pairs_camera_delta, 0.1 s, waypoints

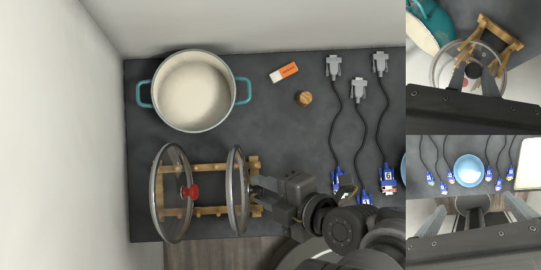R 500 74 687, 0 7 100, 98 -20 2, 110. L 106 101 837, -58 -19 79, 16 93 34, 29. Camera 974, 0 -7 -100

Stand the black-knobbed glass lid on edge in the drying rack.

R: position x=-1 y=+0 z=+0 | L: position x=-2 y=+2 z=+20 rotation rx=+0.5 ry=+1.1 rz=+0.0 grip=-29
